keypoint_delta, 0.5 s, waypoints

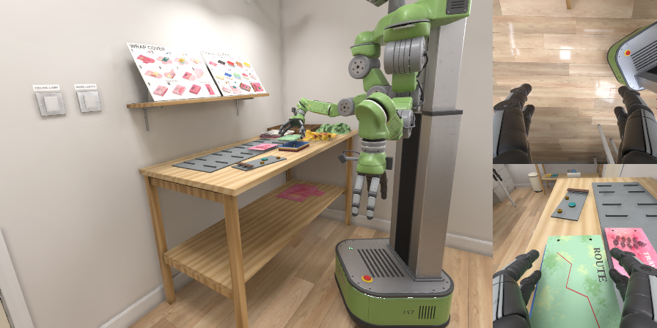R 238 241 1518, -46 60 -65, -82 0 58, 108, tips 18 -62 147, 18 62 147, -18 62 146, -18 -62 146. L 324 318 689, 0 100 0, 63 0 78, 126, tips 18 74 147, 18 -74 147, -18 -74 147, -18 74 147. Base. Camera 324, -2 25 97, 100 7 0

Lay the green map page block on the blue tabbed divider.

R532508512497499502504499497t500500500i500500500m500465500r500536500 L501500500499500500499500500 B500501500
